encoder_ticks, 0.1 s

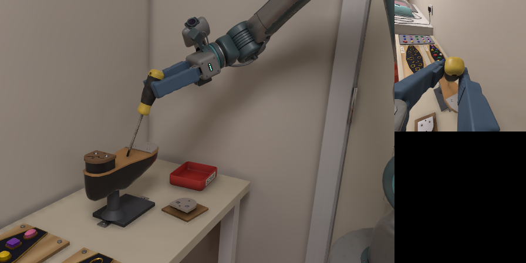R joints 18 14 115 80 63 57, 592 45 290, 52 75 -40, 82 -57 1, 32. Torso joints 82. Camera 50 686 438, 52 -80 -28, -83 -55 4
2255,2202,3354,2959,2763,2693,32,82

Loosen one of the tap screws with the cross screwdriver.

2251,2200,3349,2941,2752,2709,0,82
